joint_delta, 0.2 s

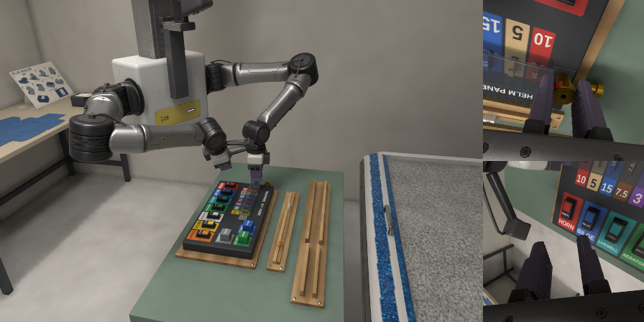R joints 95 38 -104 121 -66 50 18, 378 -39 176, -27 53 -81, 72 -45 -53, 30. L joints 101 27 -124 122 -97 61 -49, 395 100 71, 0 0 -100, -60 80 0, 22. Torso joints 361. Base. Camera 1185 -758 705, -64 63 -44, 71 70 -2

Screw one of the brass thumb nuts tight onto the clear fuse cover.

R498500499500498499499500 L511491483499503483227494 T502 B500500500
